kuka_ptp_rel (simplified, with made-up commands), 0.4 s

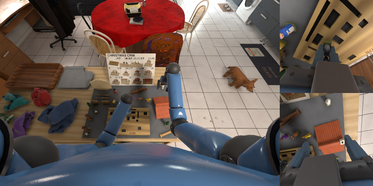R joints -4 18 97 0 -109 4, 553 -186 210, 10 0 -99, 0 -100 0, 94. L joints -23 0 95 -8 -102 -45, 394 116 74, -7 17 -98, -92 -40 0, 17. Torso joints 801. Base. Head 0 60. Camera 97 0 910, 50 0 -87, 0 -100 0

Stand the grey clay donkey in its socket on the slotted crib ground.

R: PTP_REL {A1 -0.09, A2 -0.04, A3 0.12, A4 -0.05, A5 -0.06, A6 0.07}
L: PTP_REL {A1 -6.64, A2 5.11, A3 -7.40, A4 -1.22, A5 4.07, A6 -13.26}
L: GRIP(0.3)
